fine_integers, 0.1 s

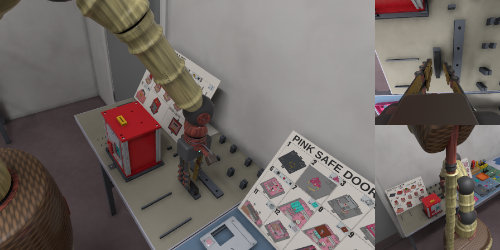R 559 -162 851, 0 0 -100, 100 0 0, 32. Base. Camera 207 -564 1514, 48 60 -63, 81 -58 7
55872,-16197,85076,-22231,-22179,9,3197,0,0,0

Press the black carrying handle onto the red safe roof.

55867,-16131,84580,-22257,-22201,2,3198,11,-14,1
